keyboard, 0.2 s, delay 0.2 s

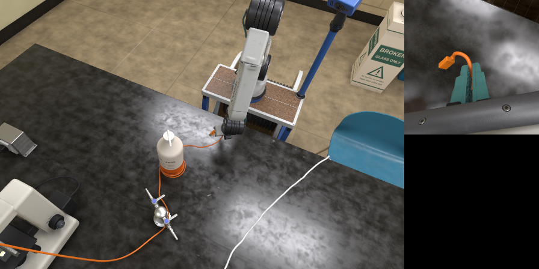R 148 1107 749, -9 90 43, 98 0 21, 5. Camera 1910, 3 83 55, 100 -4 0

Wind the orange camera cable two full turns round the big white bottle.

> f6 x5
